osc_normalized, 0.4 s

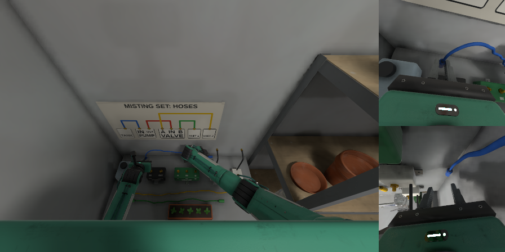R 594 -133 852, 26 -66 -70, 93 36 1, 46. L 540 263 923, 77 0 -64, 0 -100 0, 15. Base. Head 0 49. Camera 132 1 1705, 65 0 -76, 0 -100 0

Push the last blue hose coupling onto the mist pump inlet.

[0.000, 0.000, 0.000, 0.000, 0.000, 0.000, 0.16, -0.004, -0.002, 0.095, 0.000, 0.000, 0.000, 1.00, 0.000, 0.000, 0.000, 0.000, 0.000]
